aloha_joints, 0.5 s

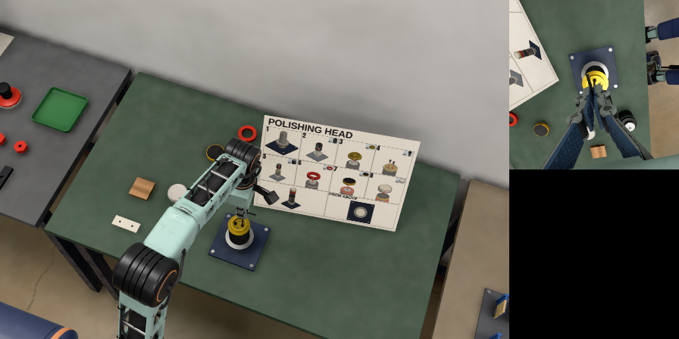R joints 17 14 0 98 0 69 -102, 463 -133 223, 0 0 -100, -100 10 0, 3. Torso joints 304. Base. Camera -153 -289 1614, 47 10 -88, 20 -98 0
[0.292, 0.236, -0.008, 1.714, 0.005, 1.198, -1.775, 0.02, 0.304, 0.000, 0.000, 0.000]

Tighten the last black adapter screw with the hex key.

[0.189, 0.229, -0.123, 1.730, 0.030, 1.188, -0.808, 0.00, 0.304, 0.000, 0.000, 0.000]
